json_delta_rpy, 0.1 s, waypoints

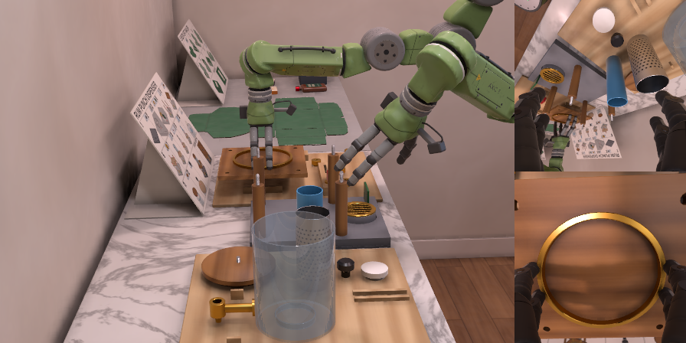R 633 -251 89, 0 0 -100, 18 98 0, 126, tips 19 -78 144, 18 81 143, -18 81 142, -18 -78 144. L 513 272 242, 33 -47 -82, 82 57 0, 126, tips 18 74 146, 18 -74 147, -18 -74 147, -18 74 146. Base. Camera 914 1474 697, -14 -93 -35, -99 17 -4

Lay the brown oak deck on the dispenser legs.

{"right": {"position": {"x": -1.8, "y": 3.8, "z": 11.2}, "rotation": {"roll": -0.2, "pitch": -0.4, "yaw": 0.1}, "thumb": {"thumb_x": -0.3, "thumb_y": 17.5, "thumb_z": 5.7}, "index": {"index_x": 0.0, "index_y": -28.5, "index_z": 8.8}, "middle": {"middle_x": 0.0, "middle_y": -24.6, "middle_z": 7.1}, "ring": {"ring_x": 0.0, "ring_y": 28.9, "ring_z": 7.6}}, "left": {"position": {"x": -0.6, "y": 1.2, "z": -0.5}, "rotation": {"roll": 0.0, "pitch": 0.1, "yaw": 0.2}, "thumb": {"thumb_x": 0.0, "thumb_y": -0.9, "thumb_z": 0.5}, "index": {"index_x": 0.0, "index_y": 0.1, "index_z": 0.2}, "middle": {"middle_x": 0.0, "middle_y": 0.1, "middle_z": 0.1}, "ring": {"ring_x": 0.0, "ring_y": 0.1, "ring_z": 0.0}}, "base": {"forward": 0.1, "left": 0.1, "turn_left": 0.0}}
